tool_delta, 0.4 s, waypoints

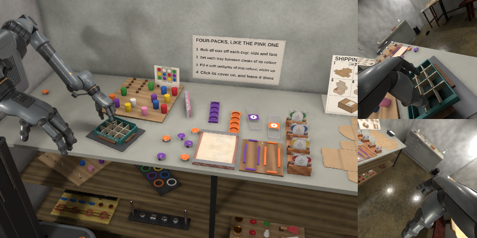R -324 506 635, 0 100 0, 98 0 -19, 96, tips 17 -13 122, 29 106 123, 6 107 125, -18 107 121. L -384 996 1409, 10 99 -6, -84 12 53, 40, tips 16 -10 126, 27 -88 127, 6 -44 100, -13 -40 67. Base. Camera 1883, -2 58 81, 100 3 0

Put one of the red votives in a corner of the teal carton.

L500500500500500500530t501523496i502483496m500500475r500500499 B500500500
